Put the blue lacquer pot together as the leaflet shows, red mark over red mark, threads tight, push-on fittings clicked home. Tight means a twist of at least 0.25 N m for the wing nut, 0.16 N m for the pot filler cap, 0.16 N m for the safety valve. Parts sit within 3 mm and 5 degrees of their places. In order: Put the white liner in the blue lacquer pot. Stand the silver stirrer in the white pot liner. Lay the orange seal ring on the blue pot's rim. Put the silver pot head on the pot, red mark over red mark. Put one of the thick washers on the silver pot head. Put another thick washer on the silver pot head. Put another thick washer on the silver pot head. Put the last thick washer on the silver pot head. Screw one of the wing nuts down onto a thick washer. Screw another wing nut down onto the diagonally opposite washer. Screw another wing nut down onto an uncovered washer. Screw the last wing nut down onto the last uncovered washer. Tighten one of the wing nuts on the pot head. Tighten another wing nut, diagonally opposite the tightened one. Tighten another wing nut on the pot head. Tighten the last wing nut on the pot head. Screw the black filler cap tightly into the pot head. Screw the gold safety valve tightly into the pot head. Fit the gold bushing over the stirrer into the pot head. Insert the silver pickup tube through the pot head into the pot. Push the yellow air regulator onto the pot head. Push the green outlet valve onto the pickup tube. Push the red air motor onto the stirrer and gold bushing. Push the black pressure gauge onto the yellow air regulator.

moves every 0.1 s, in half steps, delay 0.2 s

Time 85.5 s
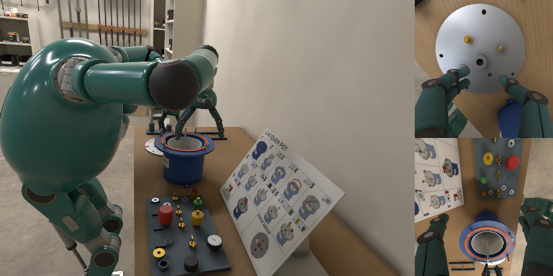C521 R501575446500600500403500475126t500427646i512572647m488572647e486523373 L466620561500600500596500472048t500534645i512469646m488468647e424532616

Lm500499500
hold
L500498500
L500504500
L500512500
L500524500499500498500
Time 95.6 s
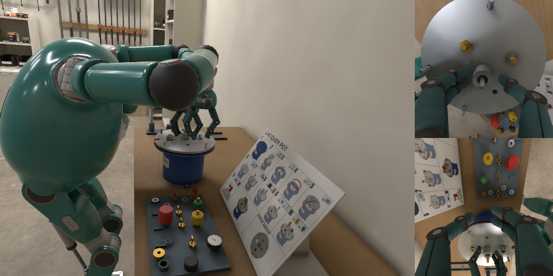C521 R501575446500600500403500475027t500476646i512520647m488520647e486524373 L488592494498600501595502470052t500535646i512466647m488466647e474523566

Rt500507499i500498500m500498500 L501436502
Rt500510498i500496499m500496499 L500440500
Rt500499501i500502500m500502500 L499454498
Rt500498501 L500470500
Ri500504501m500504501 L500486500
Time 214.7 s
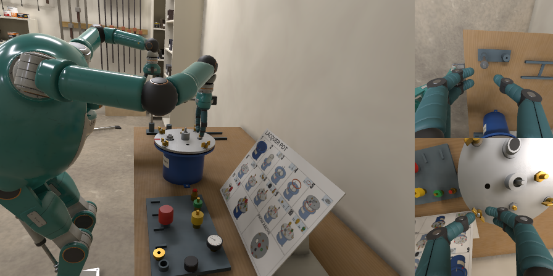C521 R501584481500600500473500596027t500476645i512516645m488524647e473539413 L433578608500600500597500524034t500526645i512475647m488475646e360513620

R474492514500404500500m500499500e502486505
R475494513497402499500e501472502
R476496515497402499500e500476504
R476496515500402500500
R475498513501404502500
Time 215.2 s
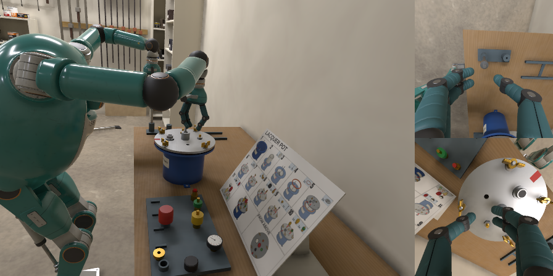C521 R494581485500600500407501537028t500477645i512521646m488523647e474534414 L433578608500600500597500524034t500526645i512475647m488475646e360512620

R477498513498404501500
R478498514498402501500
R476500515500402500500
R477500513500402500500
R477500513500402500500
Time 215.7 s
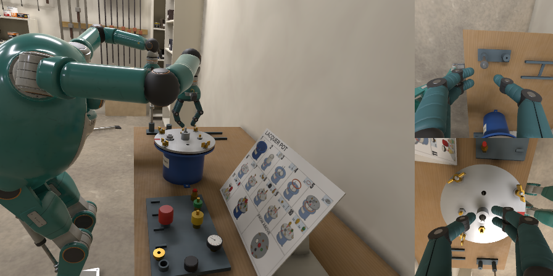C521 R487581489500600500414500449028t500477645i512521646m488522647e474534417 L433578608500600500597500524034t500526645i512475647m488475646e360512620

R478500514500404500500
R480500514499404498500
R479500512499402498500
R477502513498402501500
R478502514498404501500
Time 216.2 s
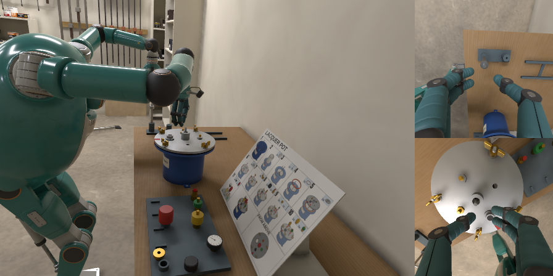C521 R481581493501600500488500401028t500477645i512521646m488522647e474535419 L433578608500600500597500524034t500526645i512475647m488475646e360512620

R478502514500404500500
R477502513500402500500
R477504513498402501500
R477504513497402499500
R477504513500402500500
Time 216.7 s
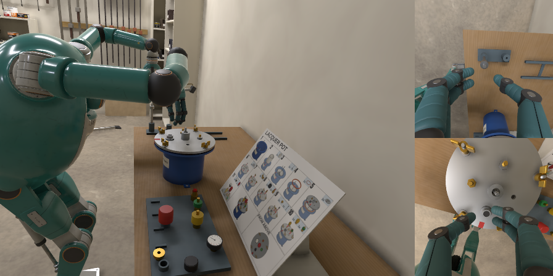C521 R475581496500600500571500430028t500477645i512521646m488522647e475536423 L433578608500600500597500524034t500526645i512475647m488475646e360512620

R478504514500404500500
R478506514500404500500
R477508513500404500500
R475510513498406501500
R478510514498418501500
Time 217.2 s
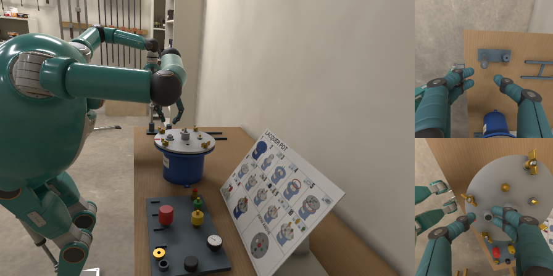C521 R469583500500600500599500514028t500477645i512521646m488522647e475537427 L433578608500600500597500524034t500526645i512475647m488475646e360512620

R482512513500432500500
R484514509500454500500
R487516506500474500500
R493510503500488500500
hold
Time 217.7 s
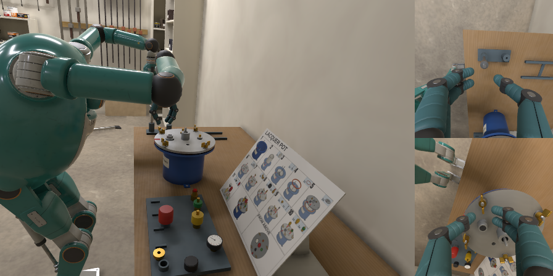C521 R463586503500600500573500569028t500477645i512521646m488522647e475539430 L433578608500600500597500524034t500526645i512475647m488475646e360512620

hold
R498510501500504500500
R498520501500508500500
R498528501500506500500
R500532500
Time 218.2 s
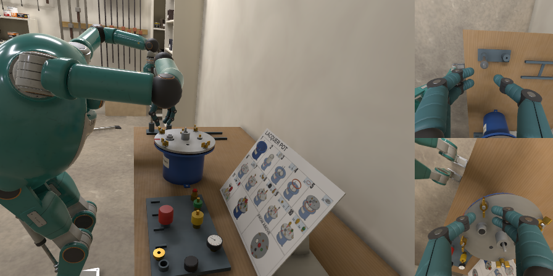C521 R462588503500600500572500570028t500477645i512521646m488522647e475540430 L433578608500600500597500524034t500526645i512475647m488475646e360512620

R500532500500502500500
R500526500t500504500i500497501m500495500
R500516500t500505500i500496501m500494500
Rt500505500i500495500m500494500
Rt500505500i500494500m500494500
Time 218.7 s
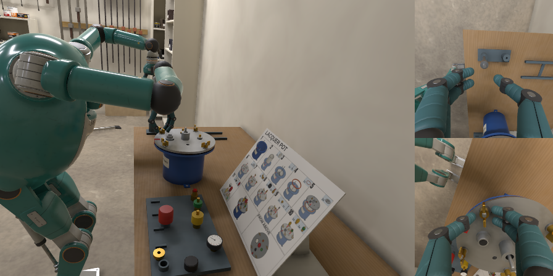C521 R462596503500600500574500568024t500479645i512520647m488520647e474544430 L433578608500600500597500524034t500526645i512475647m488475646e360512620

Rt500505500i500494500m500494500
Rt500505500i500494500m500494500
Rt500505500i500494500m500494500
Rt500500499i500493499m500494499
Rt500499499i500498499m500494499
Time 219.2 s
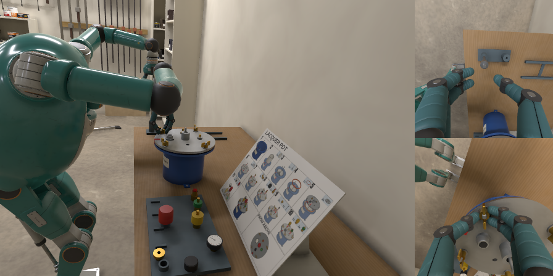C521 R462596503500600500573500568011t500485646i512514647m488512647e474544430 L433578608500600500597500524034t500526645i512475647m488475646e360512620

Rt500509497i500492497m500494498
Rt500524490i500483492m500485493
Rt500534480i500474486m500477486
R499500498500504500500t500535477i500470483m500474484
R497500499500522500500t500534478i500469483
R497500499500546500500
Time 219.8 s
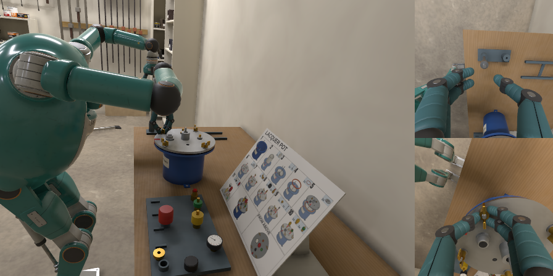C521 R462596503500600500574500568006t500487645i512513647m488508647e474544430 L433578608500600500597500524034t500526645i512475647m488475646e360512620

R497500499500572500500
R496500500499592503500
R496500500499600503500
R496500502498602501500
R496500502500602500500
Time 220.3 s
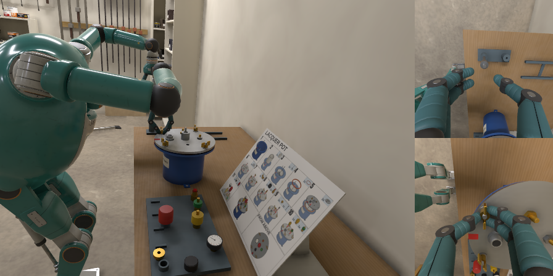C521 R462596503500600501599500515006t500488645i512513647m488508646e474546430 L433578608500600500597500524034t500526645i512475647m488475646e360512620

R496500502501602502500
R497500503501602502500
R497500503501600502500
R497498503503594501500e503488501
R499498503503586501500e504478500
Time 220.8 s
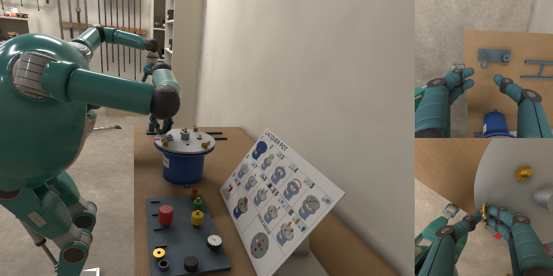C521 R461596504501600500571499429005t500488645i512513647m488509646e474548431 L433578608500600500597500524034t500526645i512475647m488475646e360512620

R499500503501564502500t500533479m500471484
R499500503501544502500
R499500503501540502500
R501500502503546501500
R501500502503550501500
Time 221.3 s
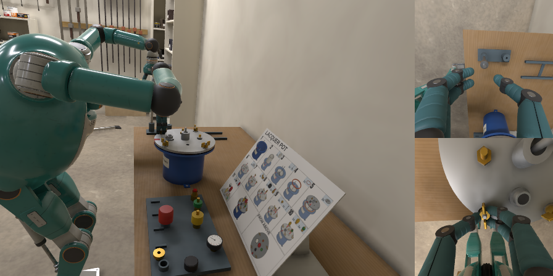C521 R461596504500600499518499402006t500488645i512512647m488509646e474546432 L433578608500600500597500524034t500526645i512475647m488475646e360513620

R501500502503550501500
R499500503501546502500
R499500503500538500500
R498500501500522500500t500533479i500471484m500468482
R496500502503510501500
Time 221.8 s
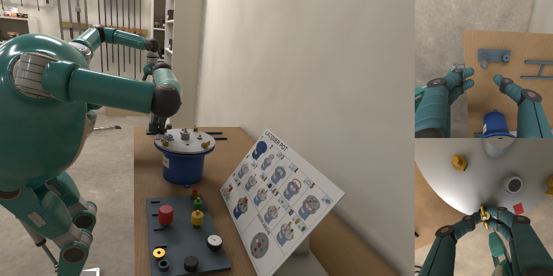C521 R462596505500600499477499403007t500487645i512512647m488512647e474547432 L433578608500600500597500524034t500526645i512475647m488475646e360513620

hold
hold
R498500501500510500500
R502500499500522500500
R504500498502532499500
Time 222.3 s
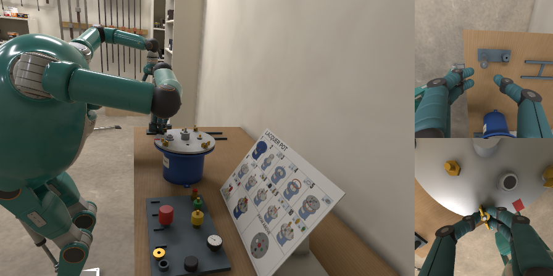C521 R462596505500600500470500405007t500487645i512511647m488513647e474547432 L433578608500600500597500524034t500526645i512475647m488475646e360513620

R504500498502540499500
R502500499502540499500i500474485m500465480
R502500499502534499500
R502500499502520499500
hold
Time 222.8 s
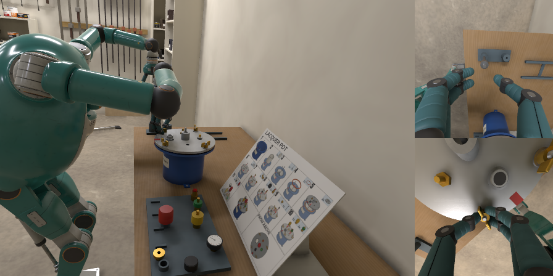C521 R462596504500600500444500417007t500487645i512509647m488514647e474548431 L433578608500600500597500524034t500526645i512475647m488475646e360513620

Ri500476487m500464480
hold
hold
R500500500500514500500
R502500499500526500500
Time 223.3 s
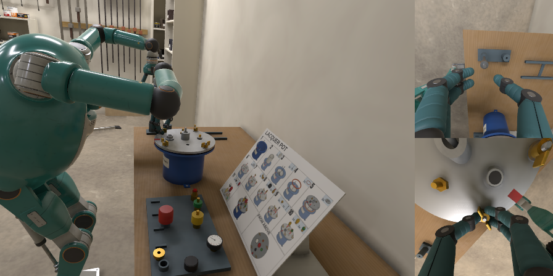C521 R462596504500600500440500420007t500487645i512509647m488514647e474548431 L433578608500600500597500524034t500526645i512475647m488475646e360513620

R502500499502534499500
R500500500502534499500
R500500500502522499500t500533480i500478487m500463479
hold
Ri500485491m500461477
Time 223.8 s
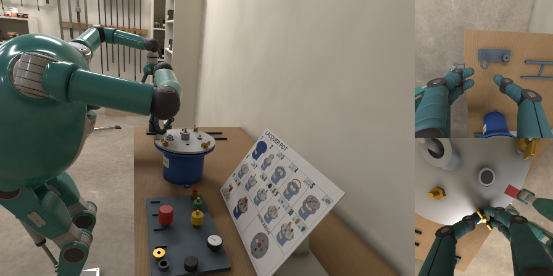C521 R463596504500600499424499435006t500487645i512507646m488515648e474548431 L433578608500600500597500524034t500526645i512475647m488475646e360513620

Rt500533479i500489493
R498500501500504500500
R500500500500514500500
R500500500502524499500i500489494
R500500500502530499500i500490495m500460476
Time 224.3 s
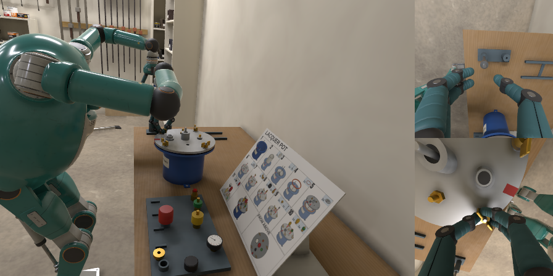C521 R463596504499600499421499439004t500488645i512502643m488516648e474548431 L433578608500600500597500524034t500526645i512475647m488475646e360513620

R498500501500532500500t500532480i500493497m500459476e502488499
R499500503499522498500
Ri500495498m500459476
Rm500462479
hold
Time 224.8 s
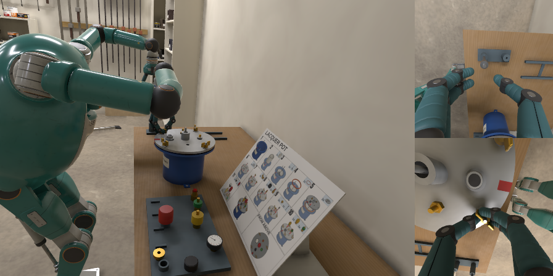C521 R463596503500600499411500454003t500488645i512500643m488517648e474547431 L433578608500600500597500524034t500526645i512475647m488475646e360513620

Rt500525486i500496499m500470486
R498498501t500509496i500499499m500489496
R498496501t500499500i500501500m500500501
Rt500498500i500502500m500501500
R500492500t500497500i500503500m500502500
R501474497t500497499i500505500m500503499
R501456493500496500500t500488499i500522502m500509498e505456491
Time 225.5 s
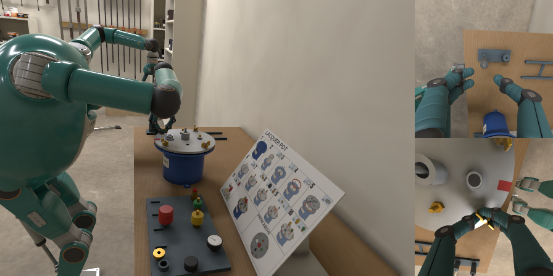C521 R463595503500600499411500455008t500485646i512501643m488520649e474547431 L433578608500600500597500524034t500526645i512475647m488475646e360513620

R503460483500474500500t500483500i500524503m500512498e504446480
R505476473500450500500t500495501i500512503m500500499e502466471
R507490468500430500500i500504501
R508494470498414501500t500506500i500500501
R507494473498406501500m500496500
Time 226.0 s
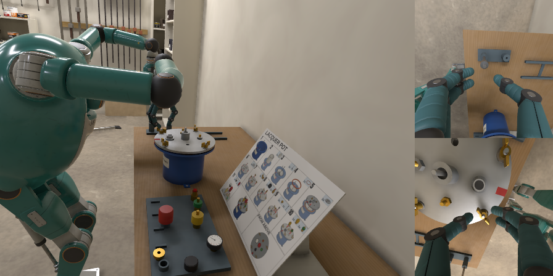C521 R464587499500600500425500434035t500472646i512522646m488527647e475538425 L433578608500600500597500524034t500526645i512475647m488475646e360513620

R505496473498404501500
R505498473500404500500
R505498473500404500500
R505498473499404498500
R506500475497404499500
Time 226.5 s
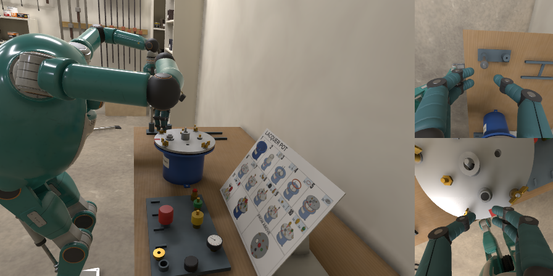C521 R465586492500600500504500400028t500477646i512522647m488522647e474537417 L433578608500600500597500524034t500526645i512475647m488475646e360513620

R506500475498404501500
R506500475498404501500
R506500475500404500500
R506500475500404500500
R506502475499404498500
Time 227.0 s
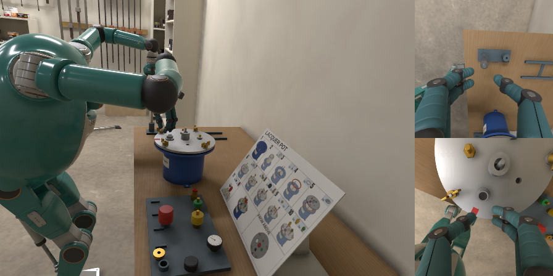C521 R467586485500600500581500441028t500477646i512522647m488522647e473538410 L433578608500600500597500524034t500526645i512475647m488475646e360513620

R506502475497402499500
R506502475498404501500
R506502475498408501500
R505500478500418500500
R504500480500434500500
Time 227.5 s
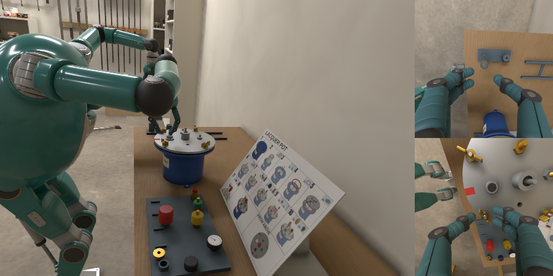C521 R469586478500600500597500526028t500477646i512522647m488522647e471538403 L433578608500600500597500524034t500526645i512475647m488475646e360513620

R503502483500454500500
R503502488500472500500e496492486
R501500493500488500500
hold
R500500500
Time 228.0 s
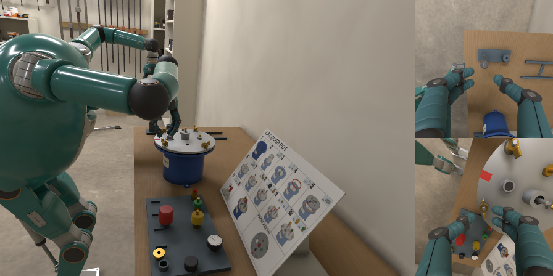C521 R470587473500600501574500567028t500477646i512522647m488522647e470537399 L433579608500600500597500524034t500526645i512475647m488475646e360513620

hold
hold
hold
R500510500500502500500
R500520500500506500500
R500528500
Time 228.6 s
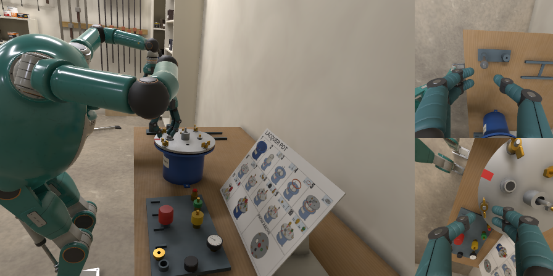C521 R470588473500600500575500566028t500477645i512522647m488522647e470538399 L433578608500600500597500524034t500526645i512475647m488475646e360513620

R502530499
R500532500
R500528500t500504500i500495500m500495500
R500516500t500505500m500494500
Rt500505500i500495500m500494500
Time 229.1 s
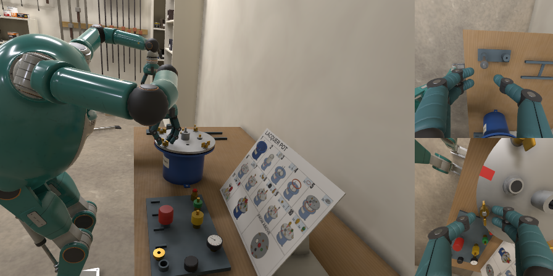C521 R470595473500600500576500565026t500478645i512521647m488521647e469542398 L433578608500600500597500524034t500526645i512475647m488475646e360513620

Rt500505500i500495500m500494500
Rt500505500i500495500m500494500
Rt500505500i500495500m500494500
Rt500505500i500497500m500494500
Rt500500499i500500499m500494500
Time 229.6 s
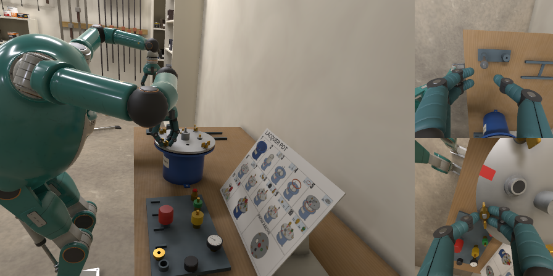C521 R470596473500600500576500565011t500485646i512515647m488512647e469542398 L433578608500600500597500524034t500526645i512475647m488475646e360513620

Rt500506498i500494498m500495498
Rt500520490i500483493m500485492
Rt500531482i500474488m500476486
Rt500534478i500472485m500473484
R500498500500506500500m500475485
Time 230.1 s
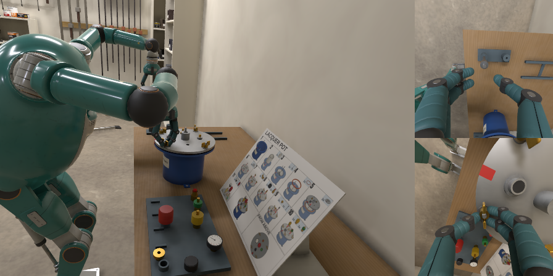C521 R470596473500600500576500565006t500488645i512513647m488508646e469542398 L433578608500600500597500524034t500526645i512475647m488475646e360513620

R498498501500524500500t500532479i500471485m500475486
R497498499500546500500
R496498500500572500500
R496498502500590500500
R496498502500598500500
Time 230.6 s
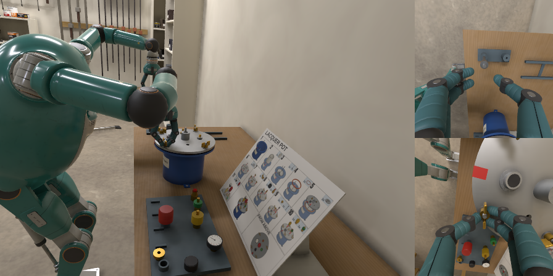C521 R469596473500600501593500536005t500489644i512513646m488508646e469543398 L433578608500600500597500524034t500526645i512475647m488475646e360513620

R496498502500600500500
R497498503501600502500
R499498503501600502500
R500498504500600500500
R500498504500600500500e502496504
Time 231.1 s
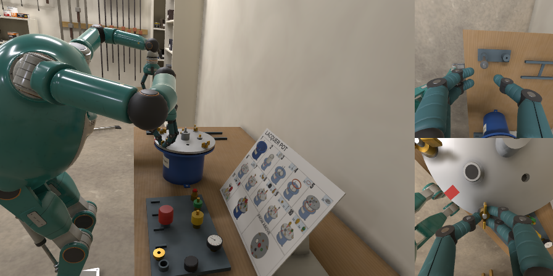C521 R468596473500600500585500448005t500488644i512513647m488507646e469545399 L433578608500600500597500524034t500526645i512475647m488475646e360513620

R502498504502594499500
R502498504503586501500
R503498503501564502500
R503498501500542500500
R503498501500540500500
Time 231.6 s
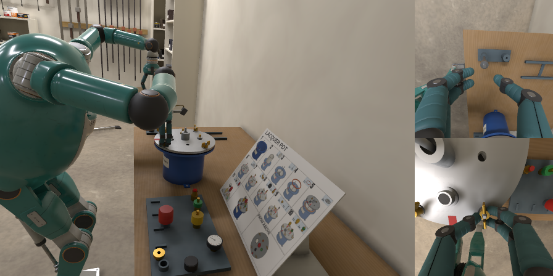C521 R468596474500600500523500403006t500488645i512513647m488509647e469545400 L433578608500600500597500524034t500526645i512475647m488475646e360513620

R503498501501546502500
R503498501503550501500
R505498502502552499500t500532480m500472484
R504498500502548499500
R504500500503538501500
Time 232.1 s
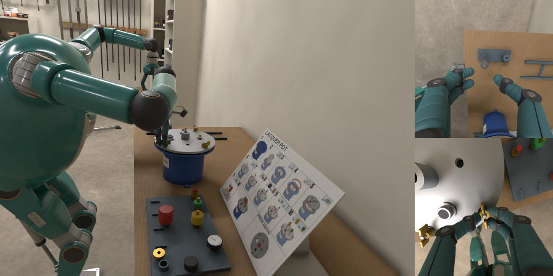C521 R468596475500600499484499401006t500488645i512513647m488511647e470546401 L433578608500600500597500524034t500526645i512475647m488475646e360513620

R504498500503524501500
hold
Ri500472485m500470483
hold
R504498500502508499500
R504498498502518499500
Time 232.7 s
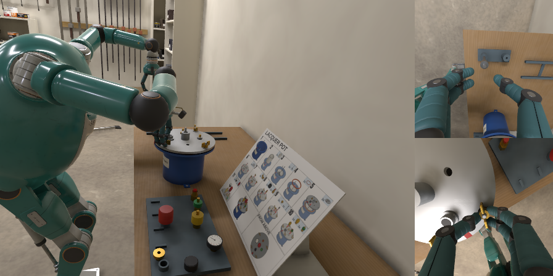C521 R468596475500600499469499405007t500488645i512513647m488511647e470546401 L433578608500600500597500524034t500526645i512475647m488475646e360513620

R502498499502530499500
R504500498502544499500
R504500498503552501500
R502500499503550501500i500473485m500466481
R500500500500542500500
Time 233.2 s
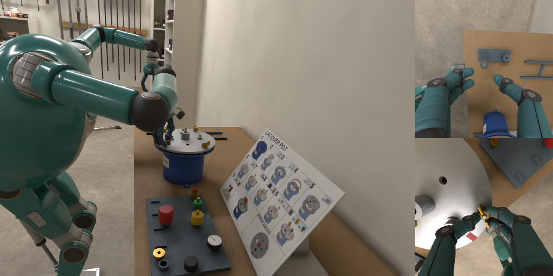C521 R469596474500600500444500417009t500487645i512512647m488515648e469546401 L433578608500600500597500524034t500526645i512475647m488475646e360513620

R498500501500526500500i500476487m500463480
R498500501502512499500
hold
hold
R500500500500516500500
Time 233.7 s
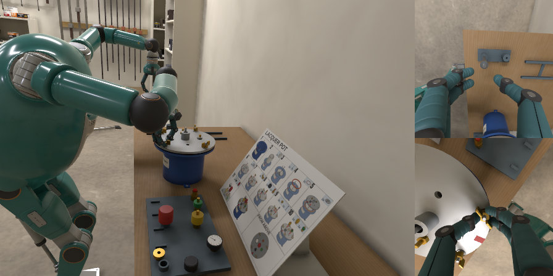C521 R469596474500600499430500429009t500487645i512510646m488516648e469547401 L433578608500600500597500524034t500526645i512475647m488475646e360513620

R500500500502528499500
R500500500502534499500m500462479
R500500500502534499500
R496500502503524501500i500487494m500459477
Rt500533479i500498500m500458476
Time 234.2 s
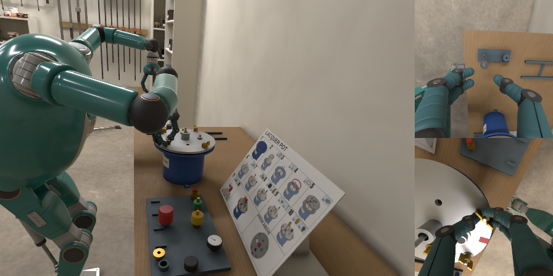C521 R470596474500600499417500444003t500488645i512498641m488518648e469547400 L433578608500600500597500524034t500526645i512475647m488475646e360513620

hold
R495502504i500500501m500457475
hold
R495502504500504500500
R496502502500514500500
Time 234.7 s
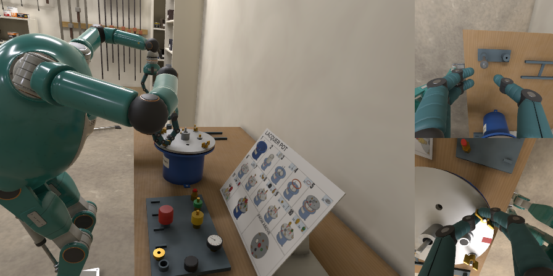C521 R470596474500600500415500447004t500487645i512499641m488518648e469547400 L433578608500600500597500524034t500526645i512475647m488475646e360513620

R499502498502524499500i500501501m500457474
R499502498502532499500
R499502498500534500500
R499502498501522502500i500502502m500457473
hold
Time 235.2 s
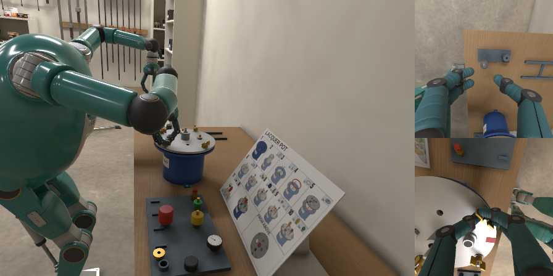C521 R470596473500600499407500464003t500488645i512500642m488517648e469547400 L433578608500600500597500524034t500526645i512475647m488475646e360513620

R497500499502504499500
Rt500532479i500498500
hold
R497500499500504500500
R498500501500514500500e500494500
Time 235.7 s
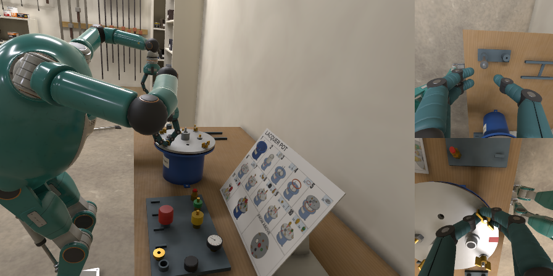C521 R470596473500600500405500468003t500488645i512501643m488517648e469547399 L433578608500600500597500524034t500526645i512475647m488475646e360513620

R499500498500524500500i500500501m500457473
R499500498500532500500
R499500498500532500500m500458474
R499500498500524500500m500456472
Rm500460477
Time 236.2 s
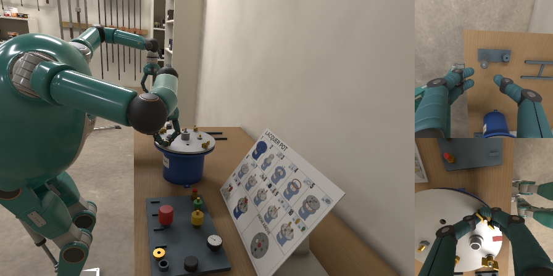C521 R470596473500600500401499485004t500489645i512501644m488518648e469547399 L433579608500600500597500524034t500526645i512475647m488475646e360512620

hold
Ri500501501
Rt500525485i500501500m500468484
R499498498t500509496m500488496
R499496498t500499500m500501500
Rt500498500i500502500m500501500
R499492498t500497500i500504501m500502500
R501472502t500497499i500505500m500503499
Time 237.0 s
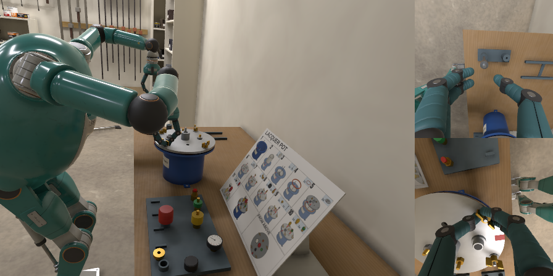C521 R470596473499600500401499489007t500487645i512501644m488520649e469547399 L433579608500600500597500524034t500526645i512475647m488475646e360513620

R503452507502498499500t500497500i500512502m500502499
R513446523502482499500t500492500i500516502m500505498e512452521
R521452537500460500500t500494500i500514502m500502498e517448536
R527466545498436501500t500496500i500509501m500499499
R528480547498418501500i500505501m500497500
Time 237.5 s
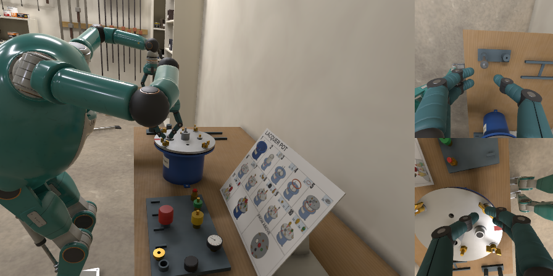C521 R472586476500600500402500481023t500479645i512515646m488525647e471538404 L433578608500600500597500524034t500526645i512475647m488475646e360513620

R525486546499408498500
R524490542499404498500e507474539
R523494540500404500500e506470537
R525494539500404500500
R525500539500404500500
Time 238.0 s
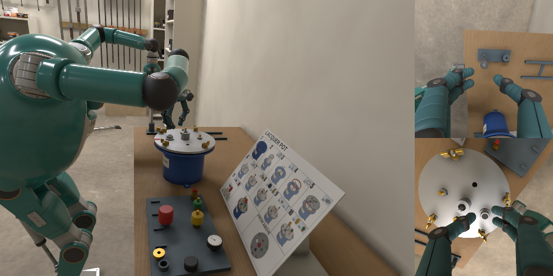C521 R479581488500600499446499416028t500477645i512522647m488523647e474533416 L433578608500600500597500524034t500526645i512475647m488475646e360513620

R523496540499402498500
R522500538499402498500
R522500538500402500500
R522502538500404500500
R522504538500404500500
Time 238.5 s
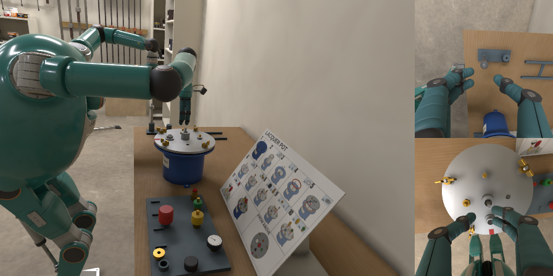C521 R486580499500600499533499406027t500477645i512522647m488522647e475533428 L433578608500600500597500524034t500526645i512475647m488475646e360513620

R522504538500402500500
R524504538500402500500
R524508538499404498500
R522510538501406497500
R520512535500418500500
